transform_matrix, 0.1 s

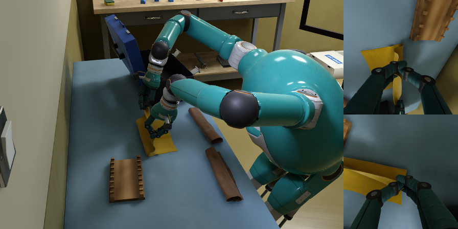R 529 -185 82, 33 14 -93, 29 -96 -4, 0, tips 0 -1 143, 12 -2 146, -12 3 148. L 527 26 85, 31 -28 -91, 95 -1 32, 0, tips 0 3 144, 12 5 144, -12 -6 148. Base. Camera 688 1075 788, -18 -84 -51, -98 21 0
right matrix: 0.899 0.289 0.328 0.529 0.256 -0.956 0.141 -0.185 0.354 -0.043 -0.934 0.082; gripper: 0.000; thumb: 0.000 -0.001 0.143; index: 0.012 -0.002 0.146; middle: -0.012 0.003 0.148
left matrix: 0.100 0.946 0.308 0.527 0.960 -0.010 -0.280 0.026 -0.261 0.324 -0.909 0.085; gripper: 0.000; thumb: 0.000 0.003 0.144; index: 0.012 0.005 0.144; middle: -0.012 -0.006 0.148
base: 0.000 0.000 0.000

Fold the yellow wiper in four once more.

right matrix: 0.884 0.299 0.359 0.517 0.259 -0.953 0.156 -0.186 0.389 -0.045 -0.920 0.072; thumb: 0.000 0.016 0.133; index: 0.012 -0.016 0.137; middle: -0.012 -0.016 0.137
left matrix: 0.108 0.934 0.341 0.515 0.960 -0.010 -0.279 0.027 -0.257 0.358 -0.898 0.076; thumb: 0.000 -0.016 0.134; index: 0.012 0.016 0.138; middle: -0.012 0.015 0.137
